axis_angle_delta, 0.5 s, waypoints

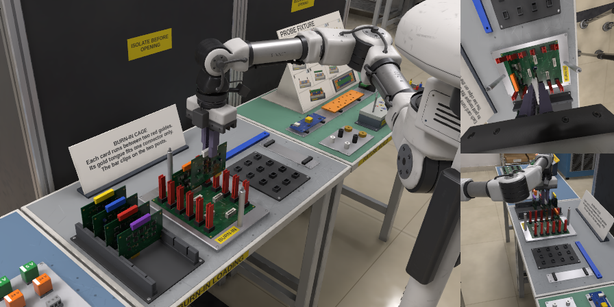R 664 192 177, 1 1 -100, -96 -27 -1, 8. Base. Camera -121 686 737, 70 -49 -52, -55 -83 5

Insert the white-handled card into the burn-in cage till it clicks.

position: 0.0 0.0 -2.0; rotation: -0.85 0.53 -0.02 0.7; gripper: 0.0
base: 0.0 0.0 0.0
